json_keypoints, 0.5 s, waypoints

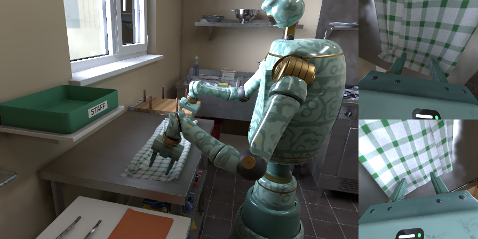R 519 -283 897, 35 1 -94, 94 0 35, 61. L 479 282 897, 34 -1 -94, -94 0 -34, 60. Base. Camera 204 1117 1413, 22 -91 -34, -97 -24 3
{"right": {"points": [476.8, -284.6, 1010.0, 480.7, -283.2, 883.4, 556.5, -283.5, 911.5]}, "left": {"points": [438.0, 283.4, 1009.7, 441.8, 282.6, 883.4, 516.6, 282.3, 910.7]}, "base": [0.0, 0.0, 0.000]}

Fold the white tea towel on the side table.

{"right": {"points": [465.4, -284.4, 1007.4, 469.0, -283.1, 880.7, 545.2, -283.4, 908.9]}, "left": {"points": [430.9, 283.0, 1007.1, 434.4, 282.2, 880.7, 509.6, 281.9, 908.1]}, "base": [-0.1, 0.0, 0.000]}
